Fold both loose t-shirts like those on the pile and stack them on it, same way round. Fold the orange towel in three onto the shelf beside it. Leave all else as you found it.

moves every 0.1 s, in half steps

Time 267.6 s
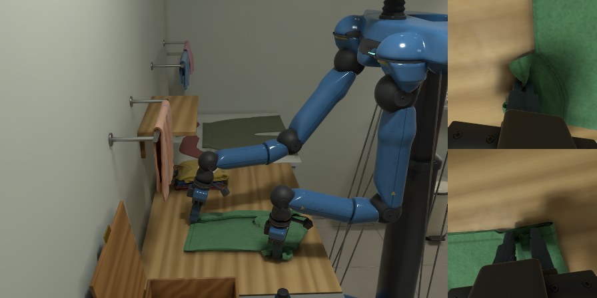C522 R471716618474597499500501600025e561653647 L542722567498599511532490594004e623674559

R507470503512502500505
R520474514506496499500
R532474523503488498504
R540470532502484499500
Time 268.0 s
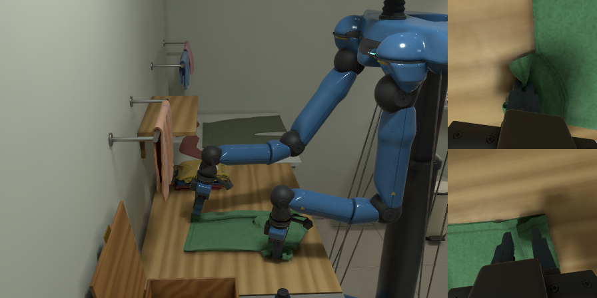C522 R474710620474597505498495600029e564656647 L542722566498599511532490594004e623674559

R545470540502482499500
R549474550503480498500
R551480558504478495503
R552486567506474494500
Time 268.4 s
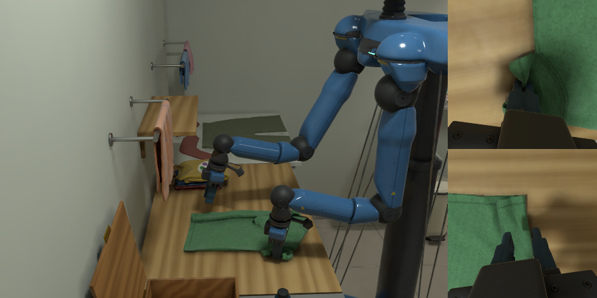C522 R486704632475597503482493598029e575663654 L542722566498599511532490594004e623674559

R551488572508472493505
R549490578509472492500
R546492580509474492500
R541494580508474493500
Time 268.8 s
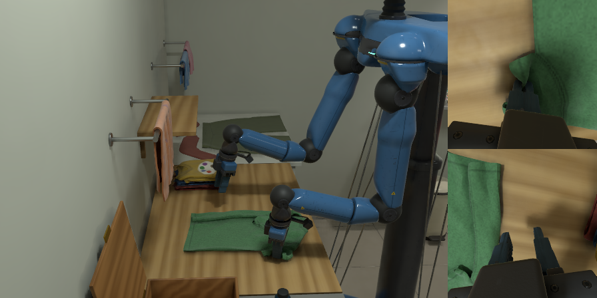C522 R495701646479598503463489592034e584668661 L542722566498599511532490594004e623674559

R538496578506476494504
R532498572506478494500
R524500563507482496500
R518500552505486497500
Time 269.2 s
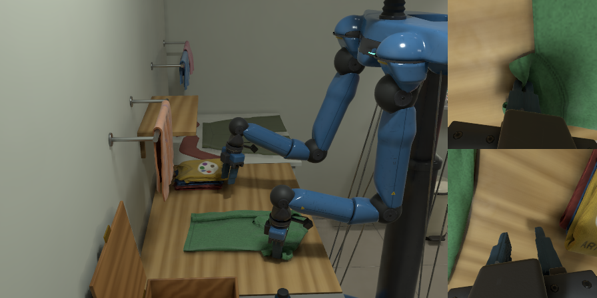C522 R504700664482598504446487583038e589670666 L542722567498599511532490594004e623674559

R513500537503490498500
hold
R499500503502500499505
hold
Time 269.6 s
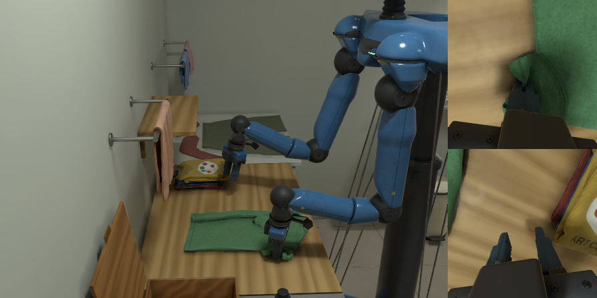C522 R505700669483598505442486580038e590670667 L542722566498599511532490594004e623674559

R500500500
hold
R500500500500500500505
R500500500500500500497
hold
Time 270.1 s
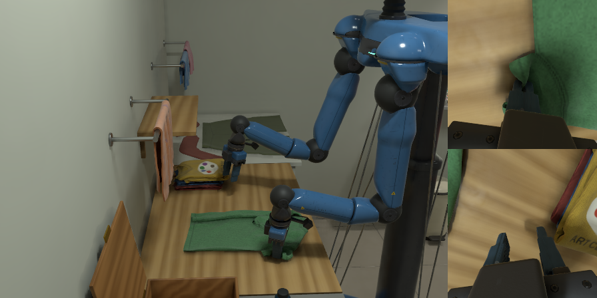C522 R505701669483598505442486580043e590670667 L542722566498599511532490594004e623674559

hold
R500498500500500500507 L500494507495496503500
L500484516489494509500
R500500500 L501478521484492512500
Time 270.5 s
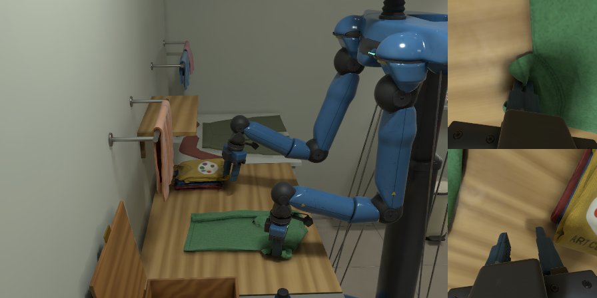C522 R505700669483598505442486580040e590670667 L542721568496600508530493595004e624674559

L500474523484490512500
L498472527487488513500
L499470529487488513500
L499468529488488512500
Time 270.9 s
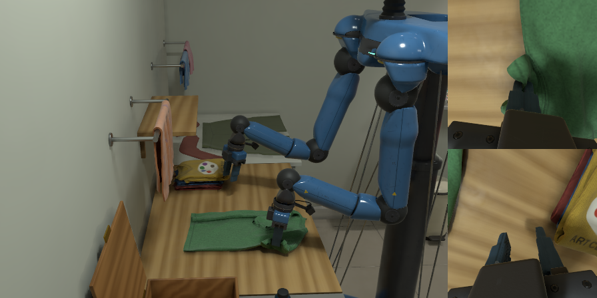C522 R505700669483598505442486580040e590670667 L542715574485599494521509597004e627674558

L498466532491486512500
L497466534491484512500
L498464536491484512500
L499462538489484513500
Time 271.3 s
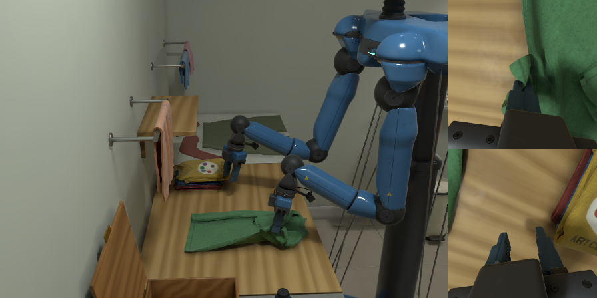C522 R505700669483598505442486580040e590670667 L542707581477596485509518598004e624674557

L498462539489484513500
L498470539491484512500
L498478539492482510500
L498496539492484502500
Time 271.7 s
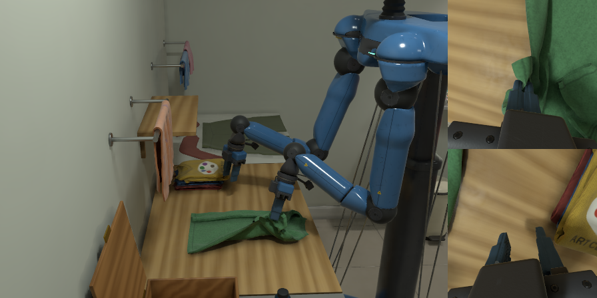C522 R505700669483598505442486580040e590670667 L541700590471592474494525597004e618674560

L497512537495484496500
L497524534498484492500
L499530533498486489500
L499532533498486489500
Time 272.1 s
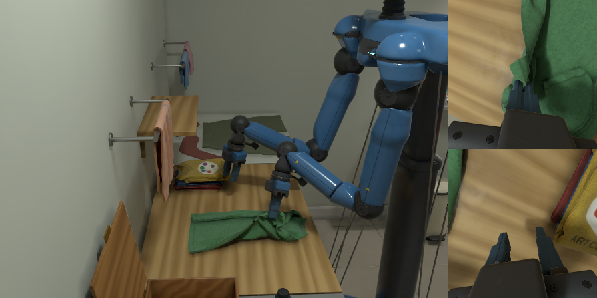C522 R505701669483598505442486580040e590670667 L541705598479592468485529594004e611673566

L499532533498486492500
L499530533500486493500
L500530531502488492500
L499528526502490492500
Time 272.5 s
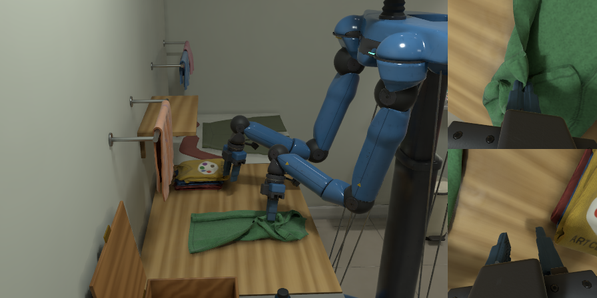C522 R505700669483598505442486580040e590670667 L540711604487593466478531593004e605672572

L499526526501490495500
L498522524502490496500
L499520522501490495500
L498518520501492495500
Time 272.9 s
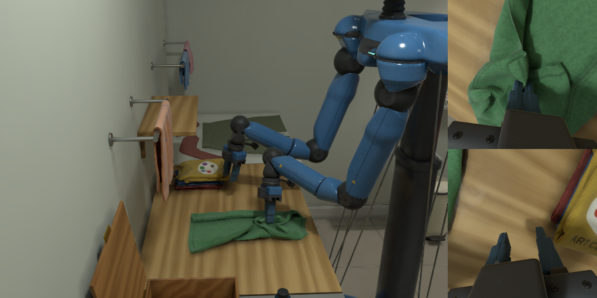C522 R505700669483598505442486580040e590670667 L540717610495594466471531591004e601670576

L500516516502494496500
L501510509
hold
L500500500500498500500
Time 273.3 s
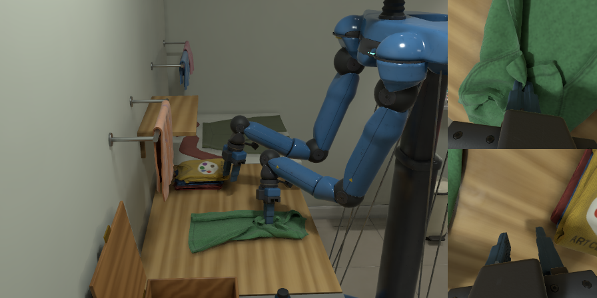C522 R505701669483598505442486580040e590670667 L540720613497594467470531590004e600670578

hold
hold
L499500503514502503514
L498502508526504508513
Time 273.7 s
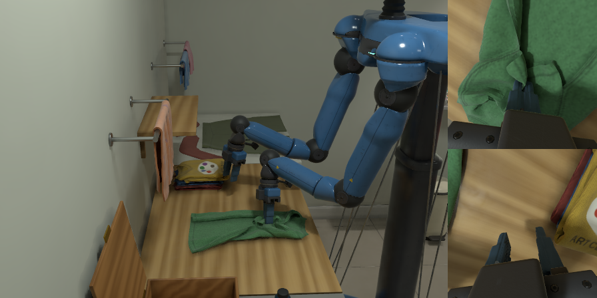C522 R505701669483598505442486580040e590670667 L540720613497595468469530590004e601670576

L498500508532504511500
L498500508534504510514
L498500508533504508500
L498500508528504509500
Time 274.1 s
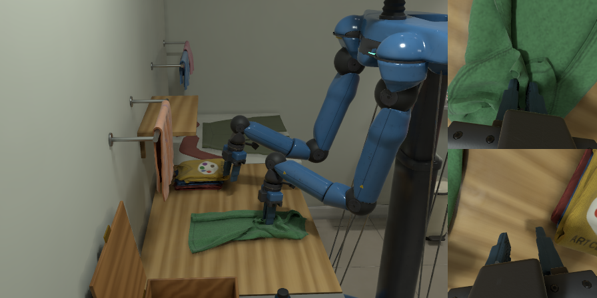C522 R505700669483598505442486580040e590670667 L539720615489599495471501596021e608673569

L499500505518502506500
L499500503
L498500508
L497500514
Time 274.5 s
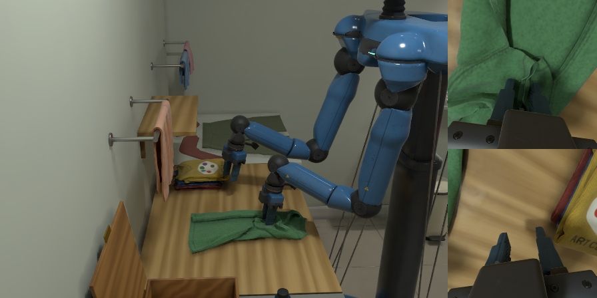C522 R505700669483598505442486580040e590670667 L539720616486599503472493596025e610673567

L496500516500500500497
L495502519500500500496
L494502520500500500509
L494500520
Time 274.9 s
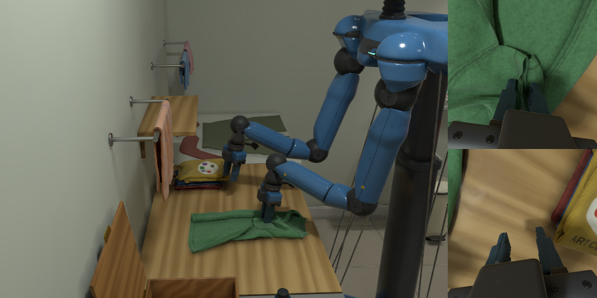C522 R505700669483598505442486580040e590670667 L538720620487599503472494596021e607673569

L496500516
L497498514
L501486502497502502500
L510474489490502503500
